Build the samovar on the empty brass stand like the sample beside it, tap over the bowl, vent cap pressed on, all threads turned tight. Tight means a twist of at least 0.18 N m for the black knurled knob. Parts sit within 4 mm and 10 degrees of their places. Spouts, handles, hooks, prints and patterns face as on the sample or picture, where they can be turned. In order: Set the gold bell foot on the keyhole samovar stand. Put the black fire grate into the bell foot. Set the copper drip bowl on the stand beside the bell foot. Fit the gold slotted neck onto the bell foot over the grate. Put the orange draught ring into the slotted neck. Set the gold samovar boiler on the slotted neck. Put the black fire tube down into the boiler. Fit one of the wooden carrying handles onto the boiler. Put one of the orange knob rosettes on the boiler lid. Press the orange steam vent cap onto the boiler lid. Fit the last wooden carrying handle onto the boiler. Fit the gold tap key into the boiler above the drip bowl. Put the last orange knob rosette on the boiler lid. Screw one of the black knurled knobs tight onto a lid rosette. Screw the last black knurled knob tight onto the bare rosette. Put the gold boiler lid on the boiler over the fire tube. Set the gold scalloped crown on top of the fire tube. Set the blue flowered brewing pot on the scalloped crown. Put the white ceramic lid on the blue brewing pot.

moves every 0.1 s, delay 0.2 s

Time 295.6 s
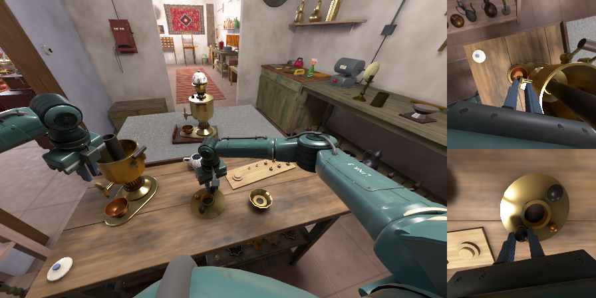C537 R489627348499600500404499473025e558559323 L400585328476597505520500598015e376540261 E486538

R501503499500553500500e501504499
R501503499499552499500
R500503499499552499500
R500503499500552500500e500505499
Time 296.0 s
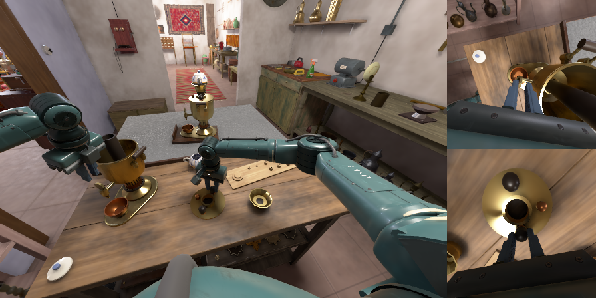C537 R489627348499600500413499550025e558561323 L400585328476597505520500598015e376540261 E486538

R500503499500553500500
R500503499499549499500
R500503499499530500500
R500503499500511500500
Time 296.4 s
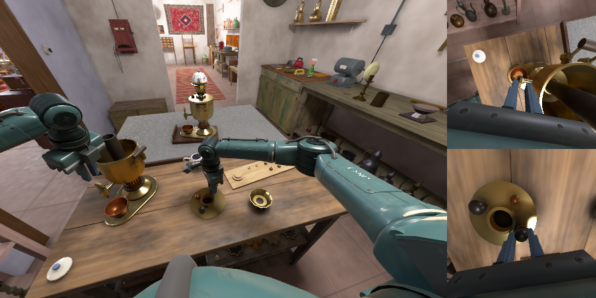C537 R489627348499600500474500596025e558563322 L400585328476597505520500598015e376540261 E486538

hold
hold
R500500499499500500510
R500498499499497500508
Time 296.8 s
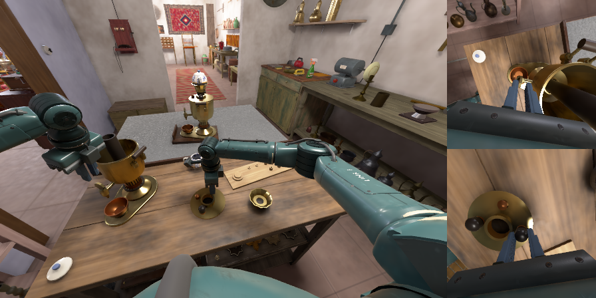C537 R489627348499600500491500600025e558563322 L400585328476597505520500598015e376540261 E486538

R500497500500478500500e499494502
R500498501500458500500
R500499500500451500500
R500499500500449501500
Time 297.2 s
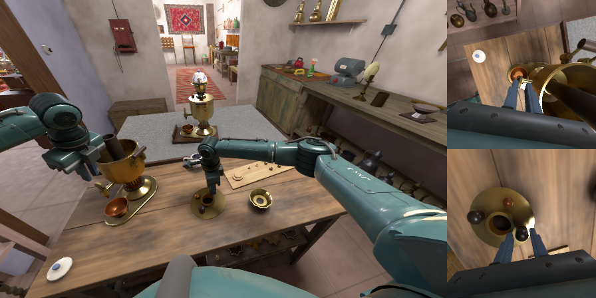C537 R489627348500600500460500592033e558562322 L400585328476597505520500598015e376540261 E486538

R500500500500448501500e501493502
R500500500500448500500
R500500500500449500500
R500500500500449500500
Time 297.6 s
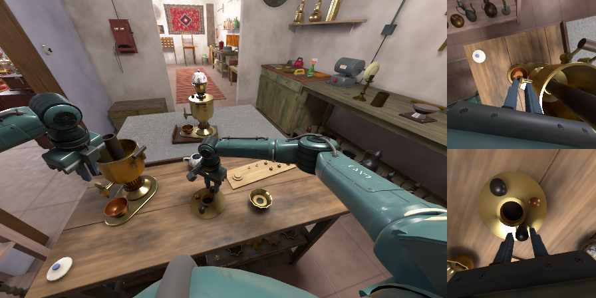C537 R489626348499600500407499536033e558559323 L400585328476597505520500598015e376540260 E486538

R500500500500448500500e499494501
R500500500500449500500
R500500501500449500500
R500500501499448500500
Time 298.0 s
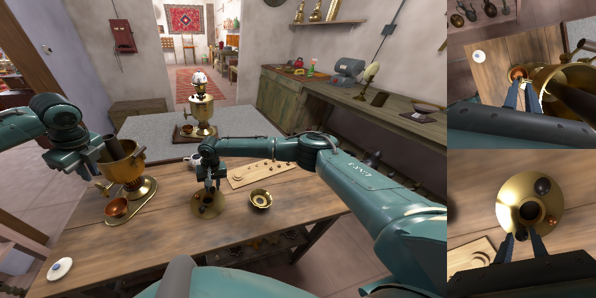C537 R489627348500600500408500460033e558558323 L400585328476597505520500598015e376540261 E486538

R500500500499448500500e499495501
R500500500500449500500
R500500500500449501500
R500500500500448501500
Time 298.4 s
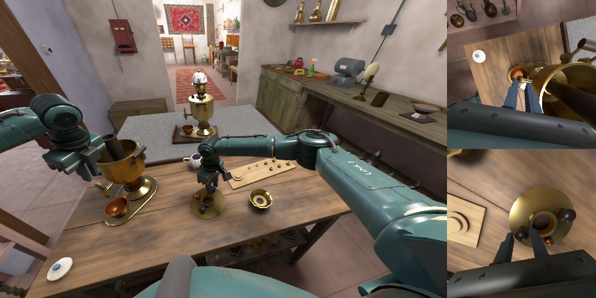C537 R489627348500600500463500407033e558556324 L400585328476597505520500598015e376540260 E486538

R500500500500448500500e499495501
R500500500500449500500
R500500500500449500500
R500500500500449500500
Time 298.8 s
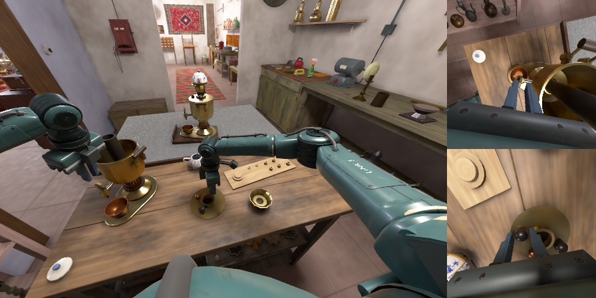C537 R489627348499600500540500408033e558555324 L400585328476597505520500598015e376540260 E486538

R500500500500448500500e498497501
R500500500500448500500
R500500500500449500500
R500500500500449501500e499497501
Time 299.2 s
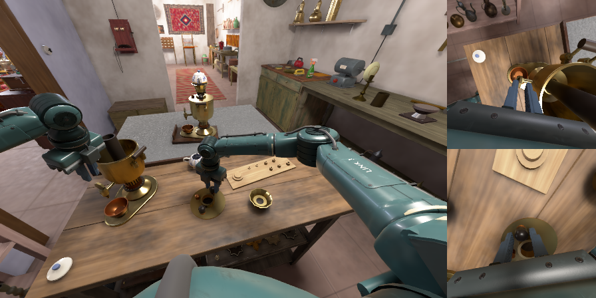C537 R489627348500600500593500464033e557554324 L400585328476597505520500598015e376540260 E486538

R500500500500449501500
R500499501500449500500
R501500500500449500500
R500500500500452500500e501496500
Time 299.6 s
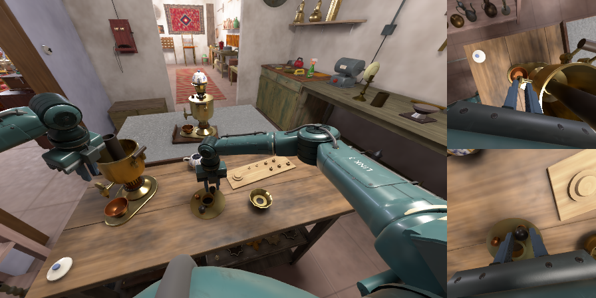C537 R489627348499600500592501540033e557553324 L400585328476597505520500598015e376540260 E486538

R500500500500470500500
R500500500500490500500
hold
R500500500500500500467
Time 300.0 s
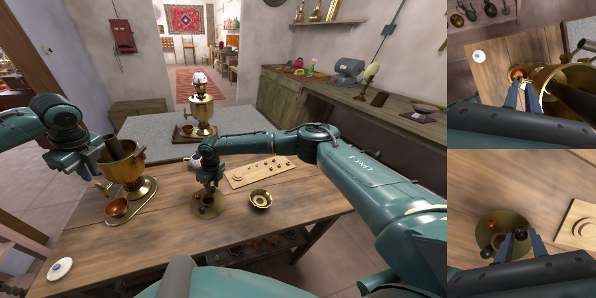C537 R489627348500600500564500577033e557552325 L400585328476597505520500598015e376540261 E486538

hold
hold
hold
R500500500500504500500
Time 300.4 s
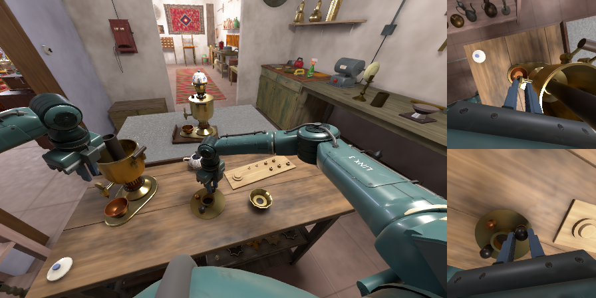C537 R489627348500600500564500577025e557553325 L400585328476597505520500598015e376540260 E486538

R500501500500523500500
R500502500500542500500
R500502500500550500500e500501500
R500502500500552500500
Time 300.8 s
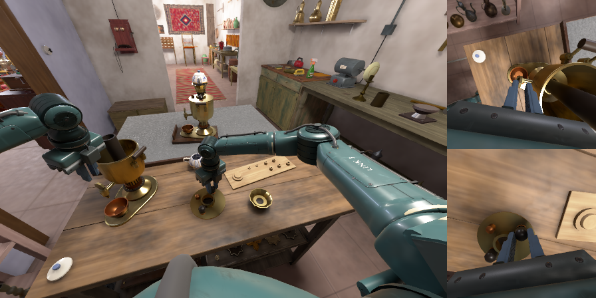C537 R489627348499600500586501552025e557553324 L400585328476597505520500598015e376540261 E486538

R500502500500552500500
R500502500500552500500
R500502500500552500500e500501500
R500502500500552500500
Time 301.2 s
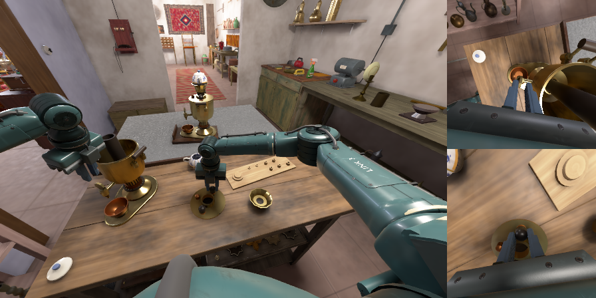C537 R489627348499600500597501476025e558554324 L400585328476597505520500598015e376540261 E486538

R500502500500552499500
R500502500500552499500
R501502500500551500500e500502500
R501502500500552500500
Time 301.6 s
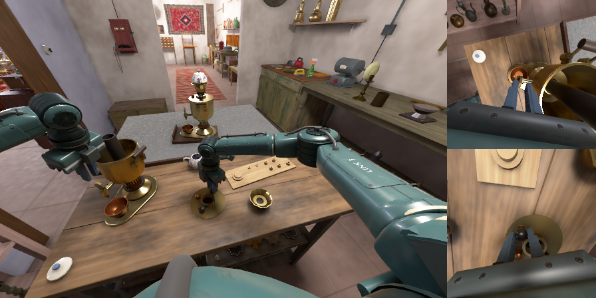C537 R489627348499600500551500414025e558555324 L400585328476597505520500598015e376540261 E486538

R501502500500552499500
R501502500500551500500
R501502500500552500500e499502500
R500502500500552499500
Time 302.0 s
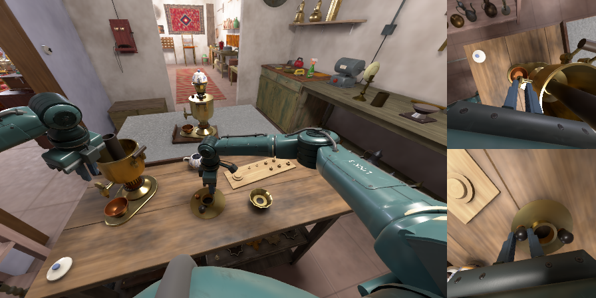C537 R489626348499600500475500403025e558557324 L400585328476597505520500598015e376540261 E486538

R500502499500552499500
R500502499500552500500
R501502499500552500500e499503500
R501502499500551500500
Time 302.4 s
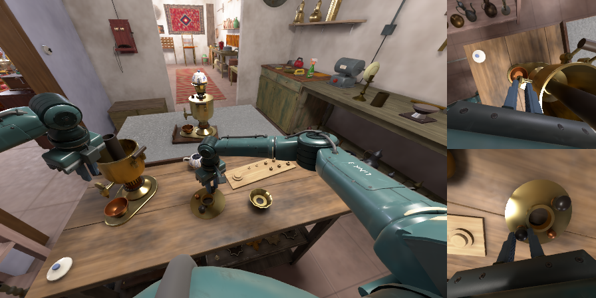C537 R489627348499600500413499450025e558558323 L400585328476597505520500598015e376540260 E486538

R500502499500551499500
R500502499499551499500e499504499
R500502499500552500500
R500502499500552500500
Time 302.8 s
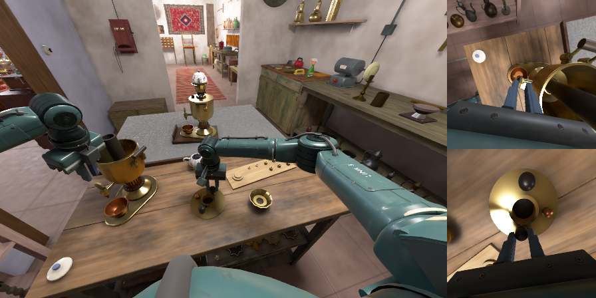C537 R489627348499600500403499526025e558559323 L400585328476597505520500598015e376540261 E486538

R500502499500552500500e499505499
R500502499500552500500
R500503499500551500500
R500503499499548500500e499505499
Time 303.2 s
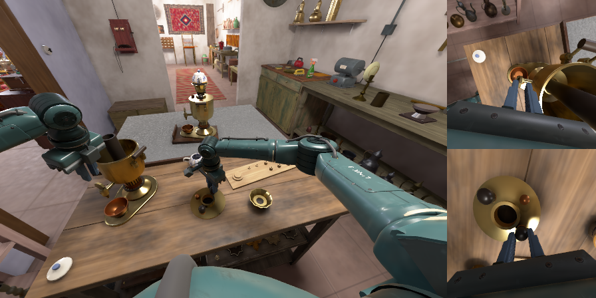C537 R489627348499600500450499587025e559561323 L400585328476597505520500598015e376540261 E486538

R500502499499530500500
hold
hold
hold
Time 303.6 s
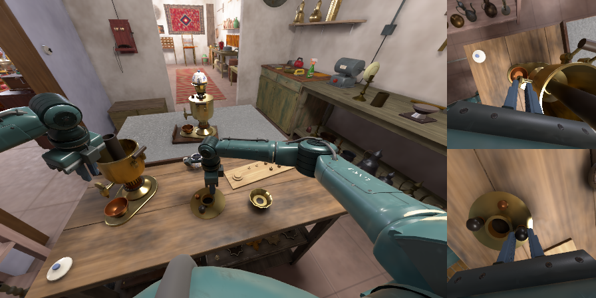C537 R489627348499600500494500600025e559562322 L400585328476597505520500598015e376540261 E486538

R500501499500500500510
R500501499500496500508
R500500500499478500500
R500499500499459500500
R499499500500450500500
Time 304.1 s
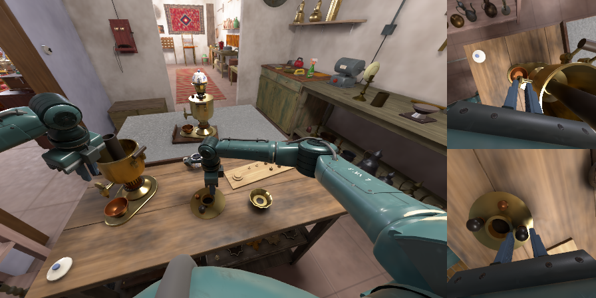C537 R489627348499600500488500599033e559562322 L400585328476597505520500598015e376540260 E486538

R499500500500448500500e498493502
R500500500500448500500
R500500501500449501500
R500500500500449501500
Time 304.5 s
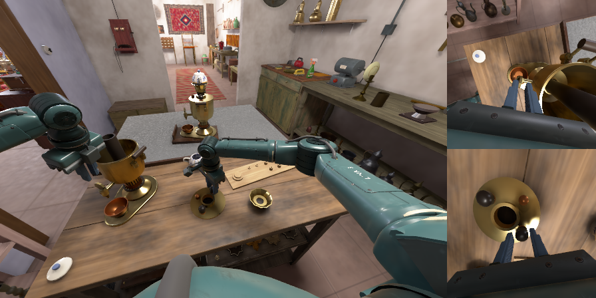C537 R489627348500600500423500564033e558560323 L400585328476597505520500598015e376540260 E486538

R501500500500448500500e498494502
R500500500500449500500
R499499500500449500500
R500500500500448500500
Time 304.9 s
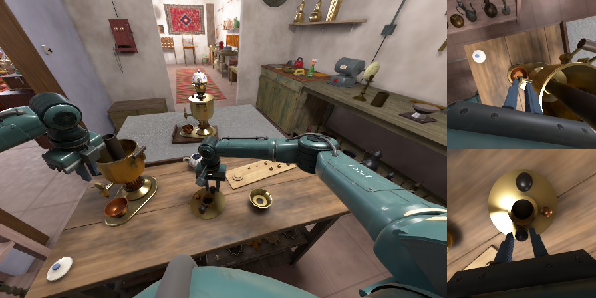C537 R489627348499600500400499491033e558558323 L400585328476597505520500598015e376540260 E486538

R500500500500448500500e499495501
R500500500500449500500
R500500501500449500500
R500501500500448500500
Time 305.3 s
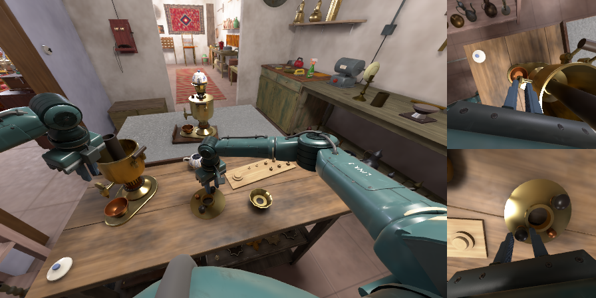C537 R489627348499600500436500424033e558557324 L400585328476597505520500598015e376540260 E486538

R500500500500449500500e500495501
R500499500500449500500
R500499500500448500500
R500500500500448500500
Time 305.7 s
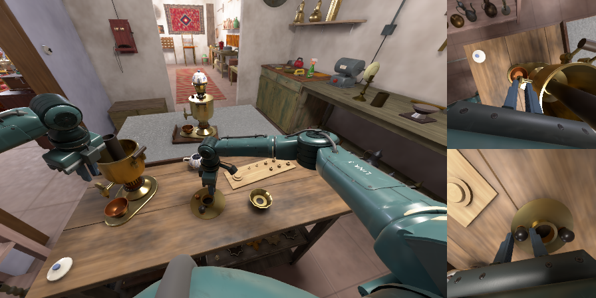C537 R489627348499600500508500400033e558555324 L400585328476597505520500598015e376540260 E486538

R500500500500449500500e499495501
R500500500500449500500
R500500500500449500500
R500501500499448500500
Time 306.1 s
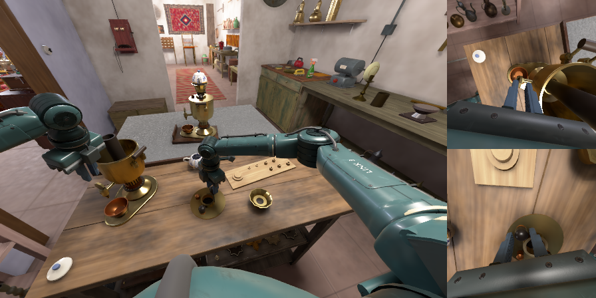C537 R489627348499600500577501436033e558554324 L400585328476597505520500598015e376540260 E486538

R500500500499448500500e498495501
R500500500500448500500
R500499501500449501500
R501500500500449500500
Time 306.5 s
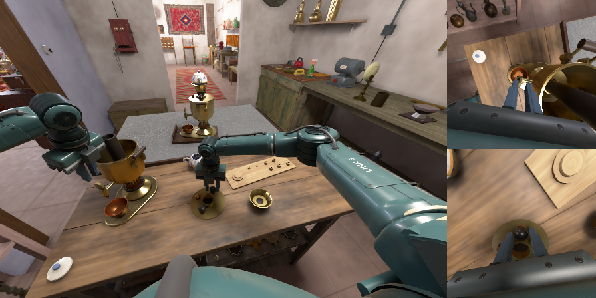C537 R489627348500600500600500509033e557553324 L400585328476597505520500598015e376540260 E486538

R501500500500453500500
R500500500500471500500
R500500500500490500500
hold
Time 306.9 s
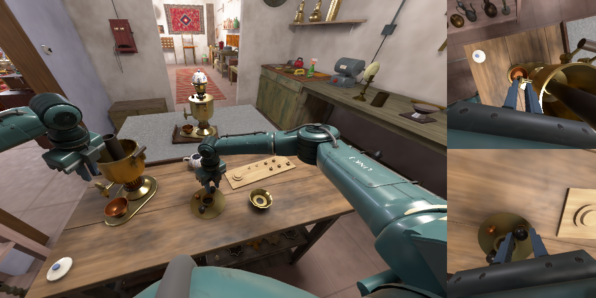C537 R489627348500600500569501572033e557553324 L400585328476597505520500598015e376540260 E486538

R500500500500500500467
hold
hold
hold
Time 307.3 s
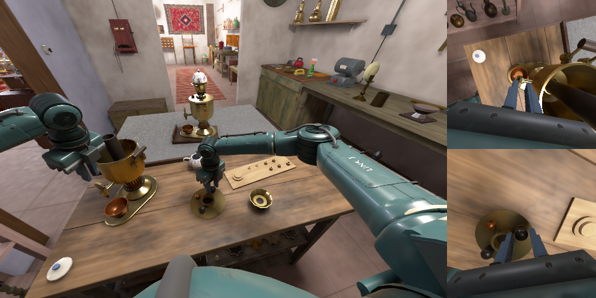C537 R489627348500600500566500575026e557553324 L400585328476597505520500598015e376540260 E486538

R500501500500504500500
R500501500500522500500e500499500
R500502500500542500500
R500502500500551500500
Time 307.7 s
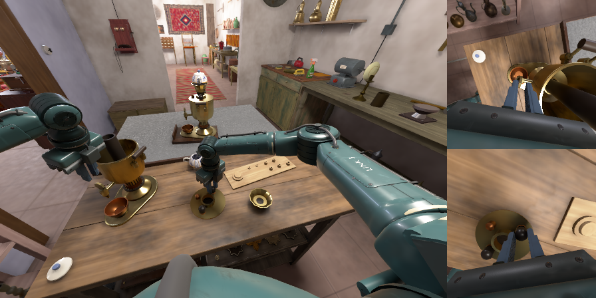C537 R489627348500600500571500570025e557553325 L400585328476597505520500598015e376540261 E486538

R500502500500552500500e500501500
R500502500500551500500
R500502500500551500500
R500502500500552500500
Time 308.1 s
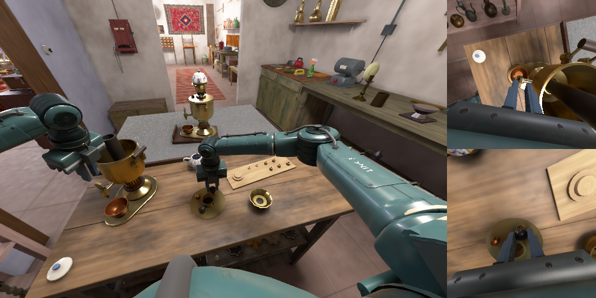C537 R489627348499600500600501502025e557553324 L400585328476597505520500598015e376540261 E486538

R500502500500551499500e498501500
R500502500500551499500
R500502500500552500500
R500502500500551500500
